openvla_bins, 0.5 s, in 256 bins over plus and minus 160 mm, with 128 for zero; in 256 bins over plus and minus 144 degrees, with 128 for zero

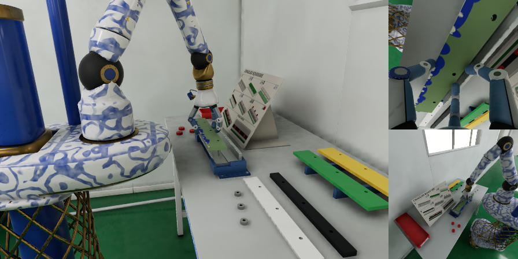R 57 -3 1011, 13 94 32, 98 -17 11, 58, tips 0 -46 145, 25 21 143, -25 21 143. Base. Camera 406, -4 -95 -30

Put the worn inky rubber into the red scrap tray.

127 117 125 128 128 128 77 128 128 128 130 128 128 126 128 128 128 128 128
